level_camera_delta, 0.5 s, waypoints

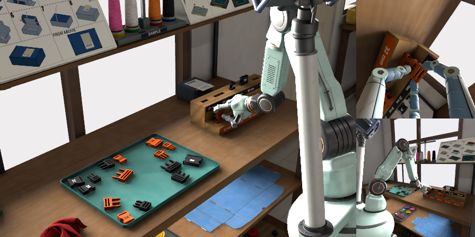R 168 794 1599, -60 48 64, -35 -88 34, 34, tips 0 -20 144, 26 10 146, -25 10 146. Base. Camera 879, 0 46 89, 100 1 0

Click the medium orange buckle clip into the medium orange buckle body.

R499508499500500500485t500500500i489498497m511498497 B500500500
